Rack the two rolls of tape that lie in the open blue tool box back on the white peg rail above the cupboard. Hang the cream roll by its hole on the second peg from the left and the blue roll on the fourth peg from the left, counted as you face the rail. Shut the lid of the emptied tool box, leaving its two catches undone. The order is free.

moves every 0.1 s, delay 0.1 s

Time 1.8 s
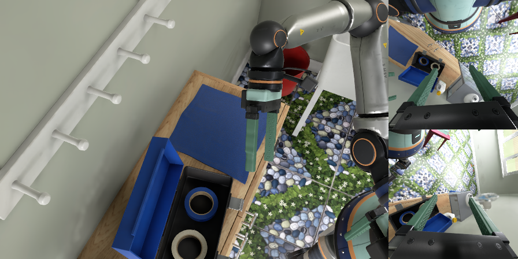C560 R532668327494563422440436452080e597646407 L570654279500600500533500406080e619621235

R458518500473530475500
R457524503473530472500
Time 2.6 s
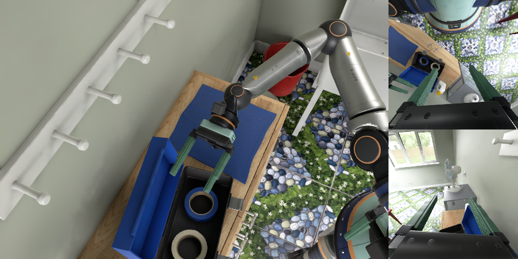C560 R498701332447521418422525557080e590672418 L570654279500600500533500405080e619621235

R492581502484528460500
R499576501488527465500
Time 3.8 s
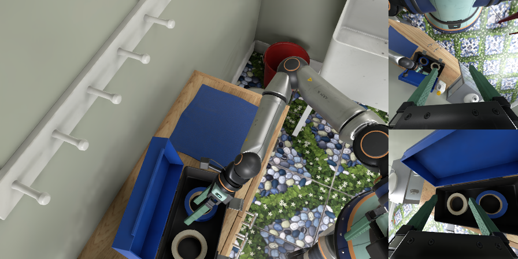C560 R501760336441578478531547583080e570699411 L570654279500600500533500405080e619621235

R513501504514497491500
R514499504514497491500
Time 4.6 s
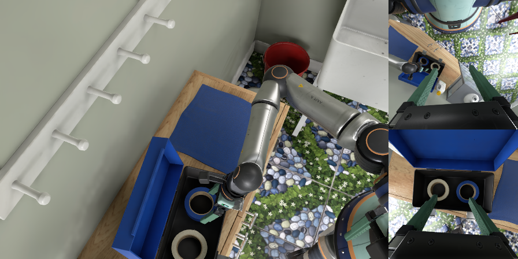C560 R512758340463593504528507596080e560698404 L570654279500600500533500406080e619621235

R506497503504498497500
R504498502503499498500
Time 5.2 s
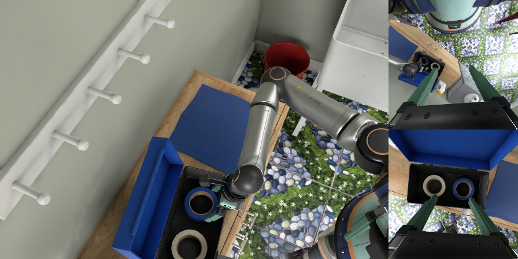C560 R514757341467594509525500597080e558698402 L570654279500600500533500406080e619621235

R494524504
R491536505500501500500
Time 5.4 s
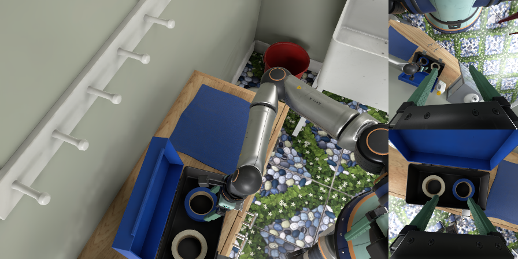C560 R514761341467594509526500597069e558699402 L570654279500600500533500406080e619621235

R488543506
R487548506499501500500
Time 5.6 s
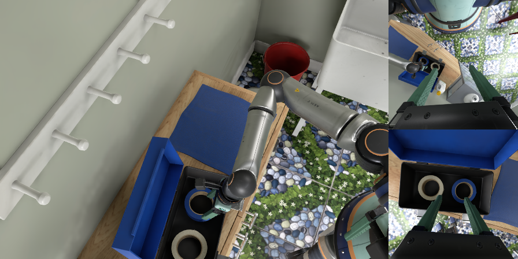C560 R511769342467594509526499596051e558701402 L570654279500600500533500406080e619621235

R488547507
R491541506500501501500
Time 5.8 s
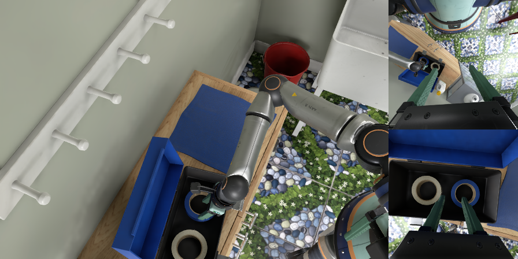C560 R508780344468594509527500596042e558704401 L570654279500600500533500406080e619621235

R494533503
R495529501
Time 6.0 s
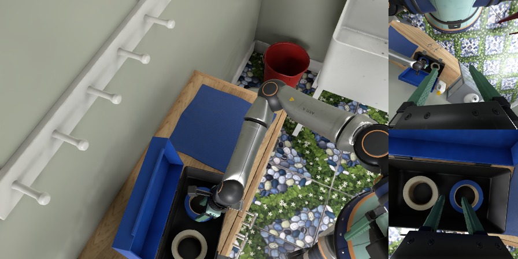C560 R507789345467594510528500596042e557708399 L570654279500600500533500406080e619621235

R497526502e497507494
R498522501
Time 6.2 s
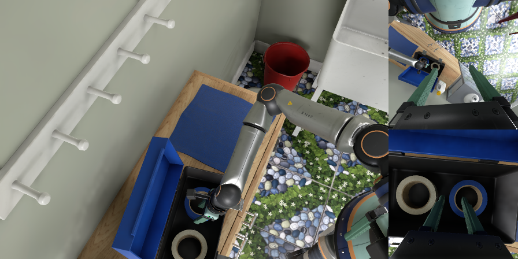C560 R506795345467594510528500596042e556710397 L570654279500600500533500406080e619621235

R498517500
R500511500
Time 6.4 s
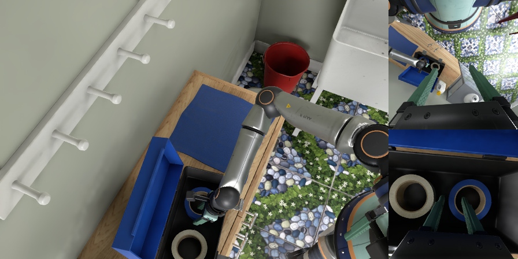C560 R505799346467594510528500596042e556711396 L570654279500600500533500406080e619621235

hold
hold
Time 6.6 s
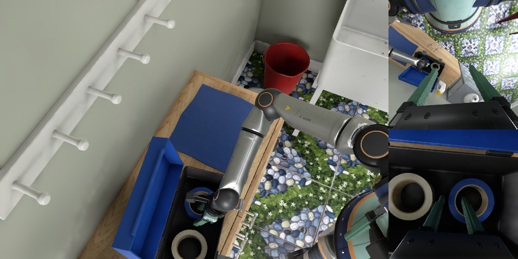C560 R505801346467594510528500596042e556713395 L570654279500600500533500406080e619621235

R500500500500500500460
R500500500500500500460
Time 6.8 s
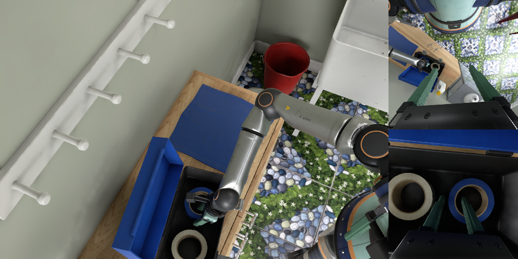C560 R505801346467594510528500596040e556713395 L570654279500600500533500406080e619621235

R500500500500500500464
hold
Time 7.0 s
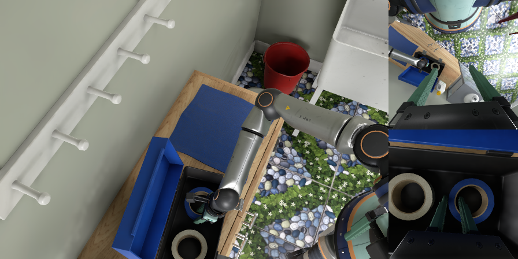C560 R505801346467594510528500596022e556713395 L570654279500600500533500406080e619621235

hold
hold
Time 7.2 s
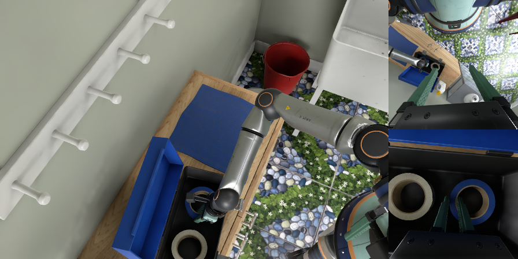C560 R505801346467594510528500596019e556713395 L570654279500600500533500406080e619621235

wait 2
R501488499
R503475499
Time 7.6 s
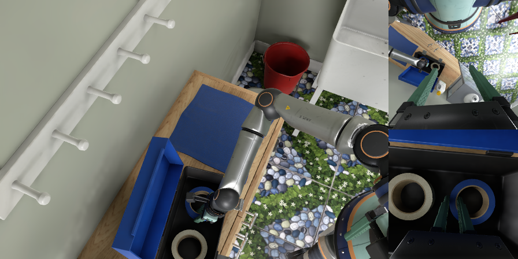C560 R506801346467594510528500596019e556713395 L570654279500600500533500406080e619621235

R503463500
R503455500
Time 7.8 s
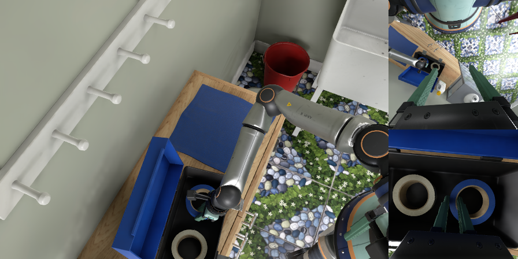C560 R506794345467594509528500596019e556711397 L570654279500600500533500406080e619621235

R502451502502500503500
R499448506503501507500
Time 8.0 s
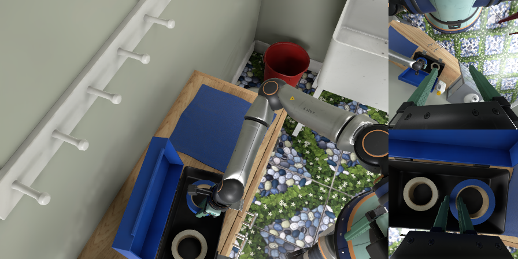C560 R507783345466594510528500596019e557707399 L570654279500600500533500406080e619621235

R495450510504501511500
R492452514506502514500
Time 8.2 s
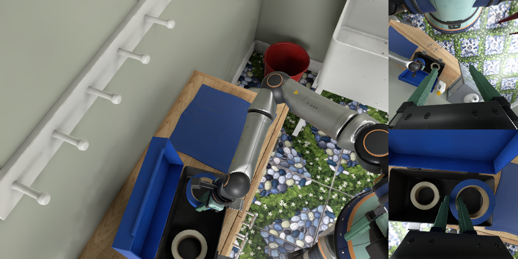C560 R506772347460591512528500596019e559703402 L570654279500600500533500406080e619621235

R490454516507502516500
R489456516507502517500
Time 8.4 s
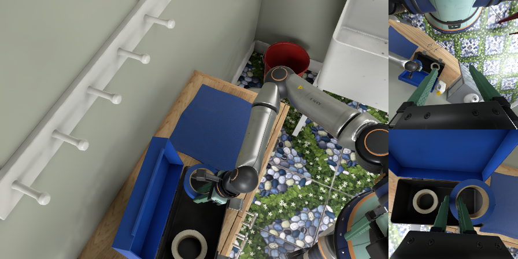C560 R504761350450585517530499595019e561700404 L570654279500600500533500406080e619621235

R490456516506502517500
R490456516506502516500
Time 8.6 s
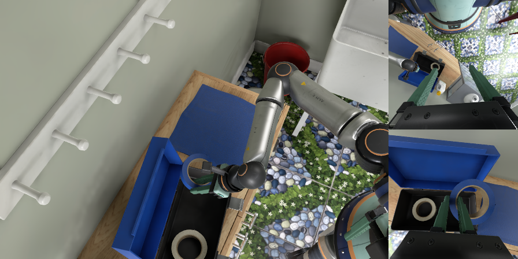C560 R502752354439577522531498595019e563698406 L570654279500600500533500406080e619621235

R490456516507502516500
R490456516507502517500
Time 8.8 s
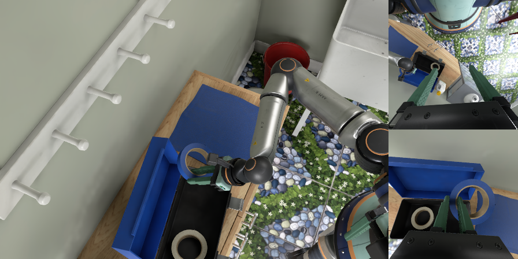C560 R500742357431568526533497594019e565696408 L570654279500600500533500406080e619621235

R491456516507502517500
R492455515506502517500
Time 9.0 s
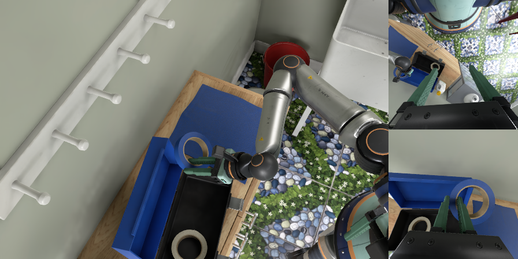C560 R498732361423557530534497594019e567695410 L570654279500600500533500406080e619621235

R491454515506502517500
R491455516507502517500
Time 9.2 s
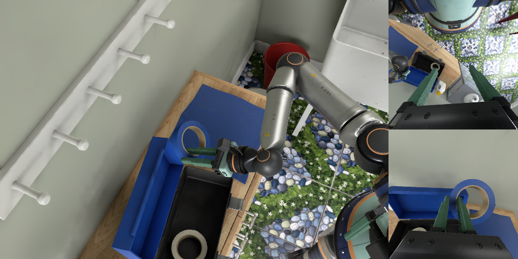C560 R496722364417545533536497593019e569694411 L570654279500600500533500406080e619621235

R491454515507502517500
R490452515507502517500
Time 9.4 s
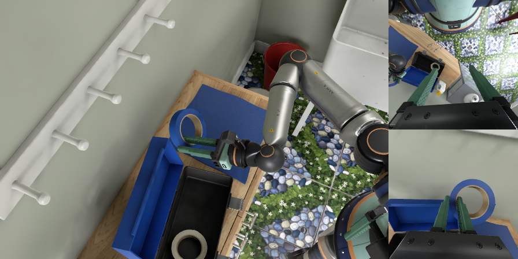C560 R494712368413532537538497592019e570693412 L570654279500600500533500406080e619621235

R488451514507502517500
R486449514506502517500
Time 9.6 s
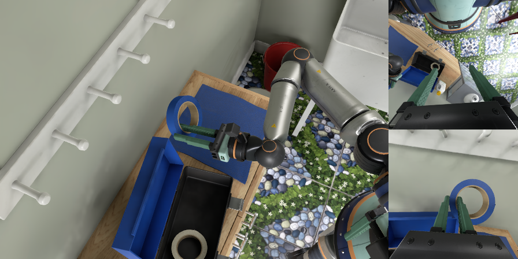C560 R492701371410519539540497592019e572692413 L570654279500600500533500406080e619621235

R485449514506502516500
R484448513507501516500
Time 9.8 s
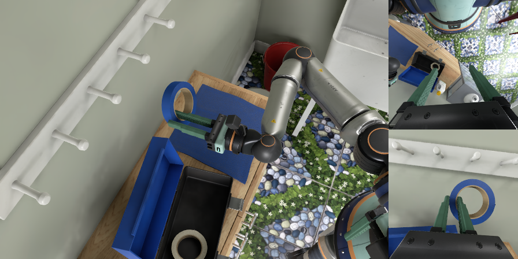C560 R489690374409506541541498591019e573691413 L570654279500600500533500406080e619621235

R484452511506501515500
R485458509505501513500
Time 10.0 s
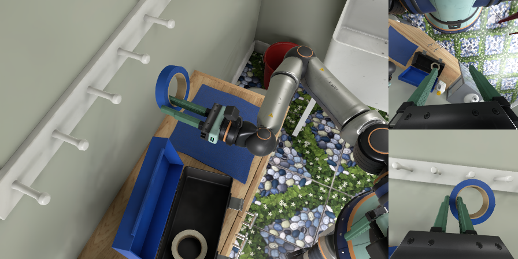C560 R485679377410493542542499591019e573691414 L570654279500600500533500406080e619621235

R488469506504501509500e496496498
R492479504502501506500 Le500500500
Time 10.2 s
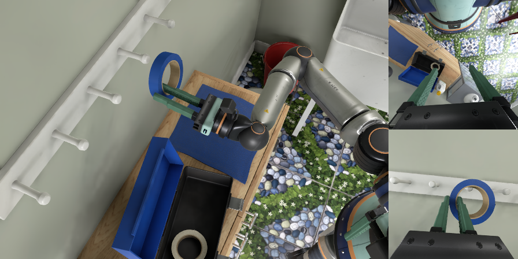C560 R482670379411484543543499590019e572691413 L570654279500600500533500405080e619621235

R497490502501500504500e498499499
R499497500e500499500
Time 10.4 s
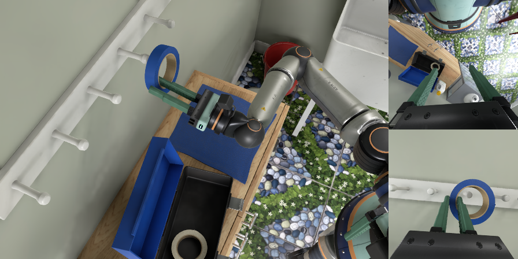C560 R480667379412480543544500590019e571690413 L570655279500600500533500406080e619621235

Re500499500
hold
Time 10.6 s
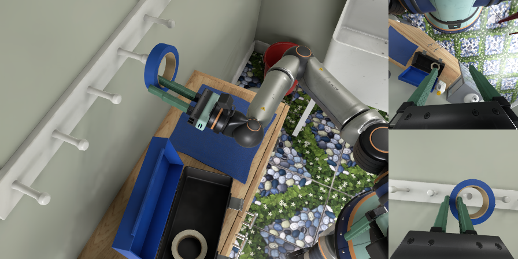C560 R480666379412479543544500590019e571690413 L570654279500600500533500405080e619620235

R499500501
R491499506
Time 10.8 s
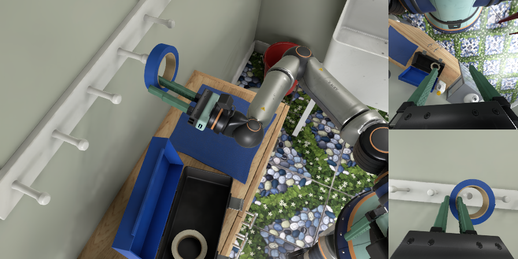C560 R480666379412479543543500590019e571690413 L570654279500600500533500406080e619621235

R482498512
R477500514
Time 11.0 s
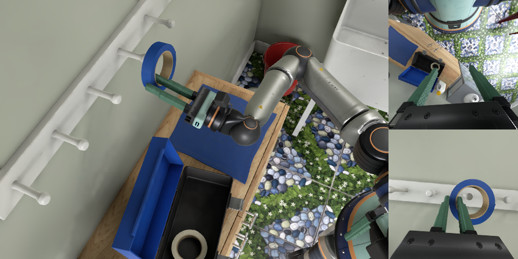C560 R477666381412479543544500590019e571690413 L570654279500600500533500406080e619621235

R474502514
R473504514
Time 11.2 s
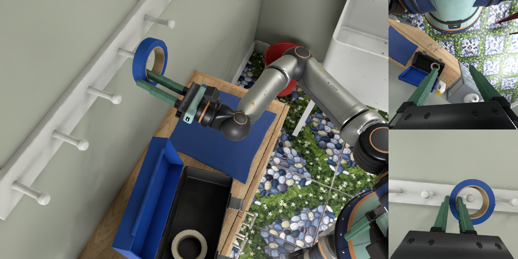C560 R472666384412479543544500590019e571690412 L570654279500600500533500406080e619621235

R475506513
R483510509
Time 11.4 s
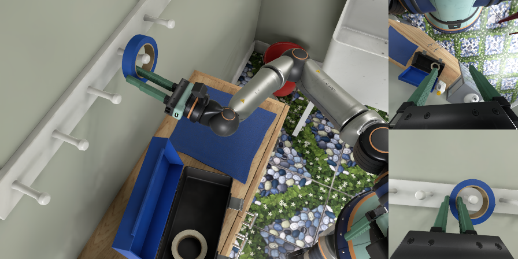C560 R466667388412479543544500590019e569691411 L570654279500600500533500406080e619621235

R490513505
R497514502
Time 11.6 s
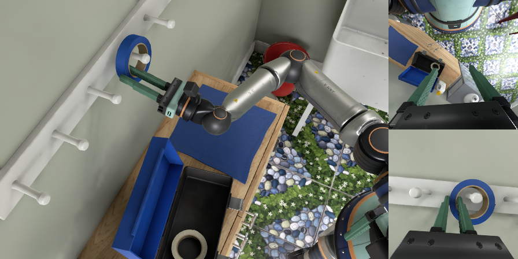C560 R463670389412479543543500590019e568691411 L570654279500600500533500406080e619621235

R501513501
R502508500
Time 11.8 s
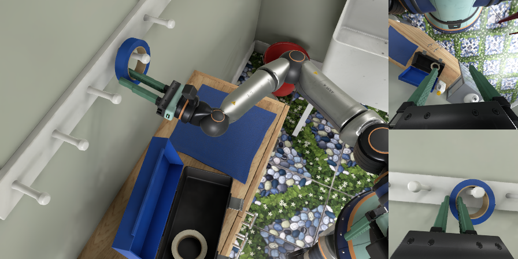C560 R462673389412479542543500590019e568692411 L570654279500600500533500406080e619621235

hold
hold
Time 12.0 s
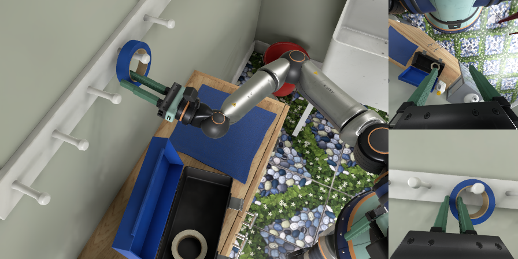C560 R463674389412479542543500590019e568692411 L570654279500600500533500406080e619621235

R500501500500500499523
hold
R500500500499500500500
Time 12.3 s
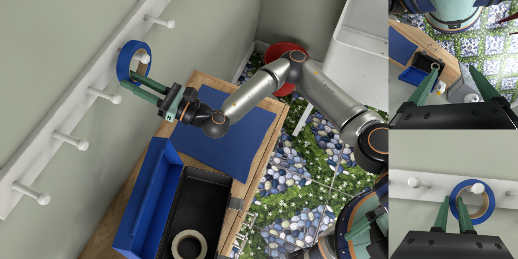C560 R463674389412479542543499590019e568692411 L570654279500600500533500406080e619621235

hold
hold
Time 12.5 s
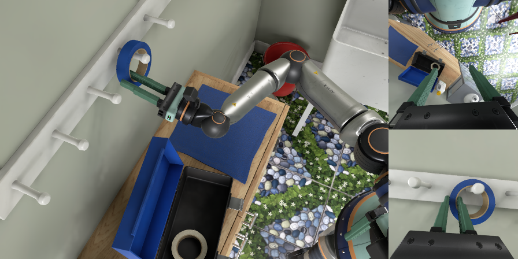C560 R463674389412479542543500590019e568692411 L570654279500600500533500406080e619621235

hold
R500500500
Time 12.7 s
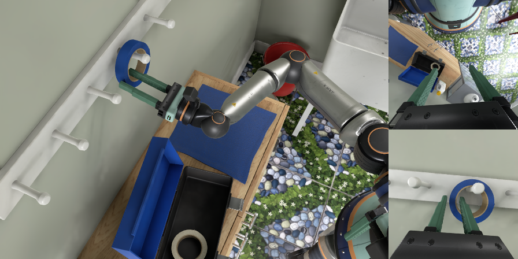C560 R463674389412479542543500590036e568692411 L570654279500600500533500406080e619621235

hold
R502500499
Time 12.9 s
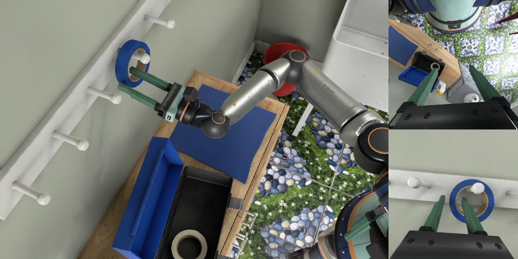C560 R463674389412479542543500590042e568692411 L570654279500600500533500406080e619621235

R511498495
R522497490
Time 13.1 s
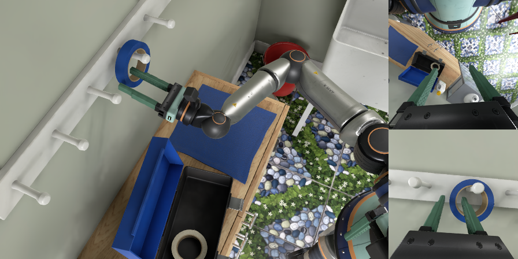C560 R463674389412479543543500590042e569692411 L570654279500600500533500406080e619621235

R534497483500500499500
R541500477499500497500
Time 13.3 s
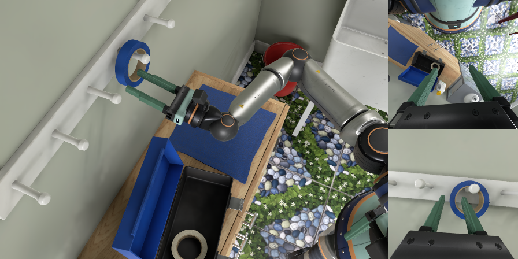C560 R469673386412479542543500590042e570692412 L570654279500600500533500406080e619621235

R537514473497500492500
R528528472496499487500
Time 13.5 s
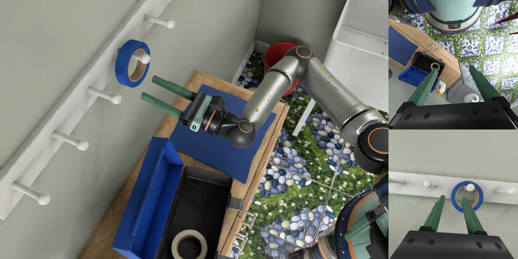C560 R479674381411483542543500590042e572691413 L570654279500600500533500406080e619621235

R520538472494498484500e488500494
R516543472493499483500e484500492
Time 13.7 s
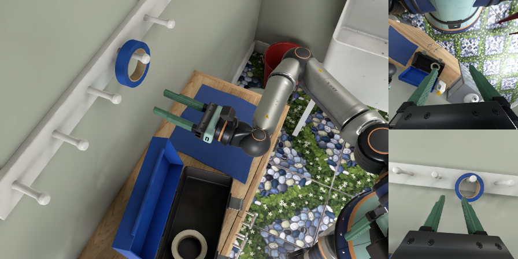C560 R484681374409494542542498591042e571691413 L570654279500600500533500406080e619621235

R514543472493499482500
R513543473494498482500
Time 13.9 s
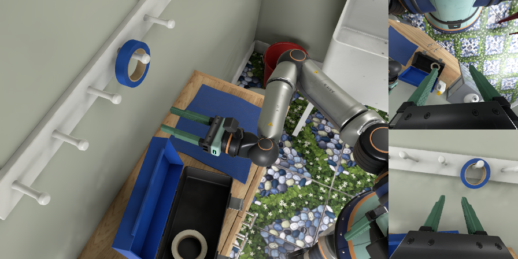C560 R488691368409508541541498591042e568691411 L570654279500600500533500406080e619621235

R514544474493498482500
R515544473493498481500
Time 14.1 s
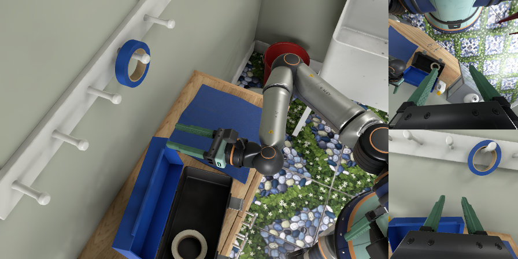C560 R490700362410523538539497592042e565692408 L570654279500600500533500406080e619621235

R515542473493498482500
R515543473493498482500
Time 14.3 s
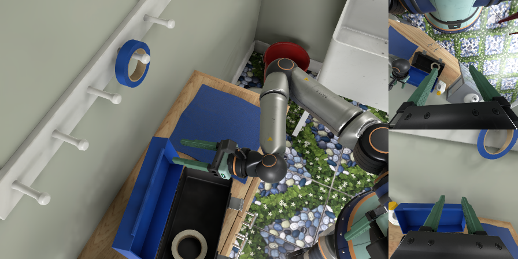C560 R494710357414537536537497593042e561693405 L570654279500600500533500406080e619621235

R515543473493498482500
R516542473493498482500
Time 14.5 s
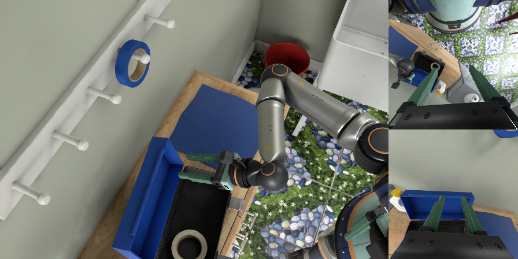C560 R497719351419550532535497594042e557695402 L570654279500600500533500406080e619621235

R516543473493498482500e487506484
R516544473493498482500e489508486
